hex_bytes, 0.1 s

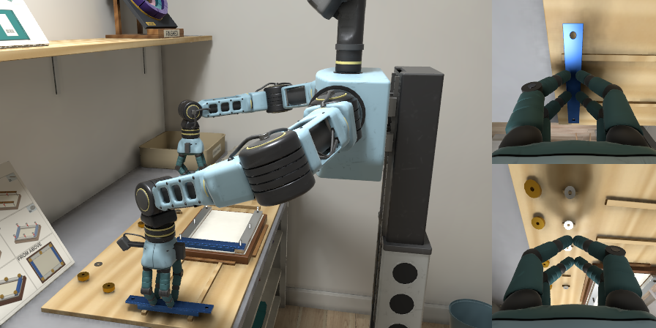R -181 482 1460, -1 100 -5, 99 0 -13, 0, tips 19 -9 129, 19 6 128, -19 8 128, -19 -7 128. L -169 533 833, 0 100 0, 21 0 98, 6, tips 19 10 132, 19 -12 132, -19 -12 132, -19 10 132. Base. Camera 1403, 0 29 96, 100 0 0

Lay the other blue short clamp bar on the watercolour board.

8017DE8837F980281EED08007CC81E80085481F8008558288007B08208058047E1800800800FFF800800800800800800800800800800800800800800800
